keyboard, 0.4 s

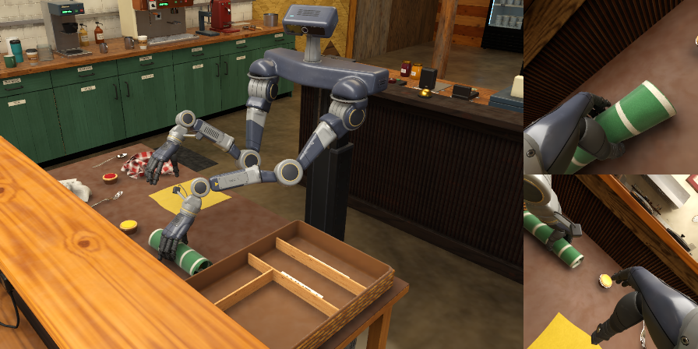R -361 801 1593, -8 99 -11, -58 -14 -80, 96, tips 15 -12 123, 21 106 124, 4 107 125, -12 107 122, -28 104 102. L -291 941 1320, 0 100 0, 70 0 72, 68, tips 15 -9 125, 21 -103 125, 4 -80 126, -13 -80 122, -27 -81 109. Base. Camera 964, 0 44 90, 100 0 0

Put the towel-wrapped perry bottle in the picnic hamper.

L> x16 thumb 0 1 0 middle 0 6 0 ring 0 5 0 little 0 5 0
